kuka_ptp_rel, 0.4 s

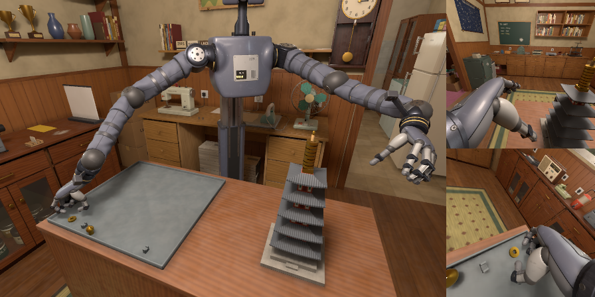R joints 22 63 -44 46 39 -48 96, 396 -759 30, 9 -1 -100, -7 -100 0, 23, tips 16 21 107, 17 73 108, 7 43 74, -10 40 66, -21 39 60. L joints 71 12 -30 17 97 -55 -34, 786 145 293, 3 -70 -71, -93 24 -28, 96, tips 15 12 123, 21 -106 124, 4 -106 125, -13 -107 122, -28 -104 102. Torso joints 806. Base. Camera 1151 -387 580, -88 23 -42, 26 97 -1

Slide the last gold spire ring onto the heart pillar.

R: PTP_REL {A1 4.67, A2 -4.15, A3 0.59, A4 -7.48, A5 -1.73, A6 -2.35, A7 1.57}
R: GRIP(22.2)
L: PTP_REL {A1 -0.21, A2 0.15, A3 -0.07, A4 0.53, A5 -0.07, A6 0.04, A7 0.32}
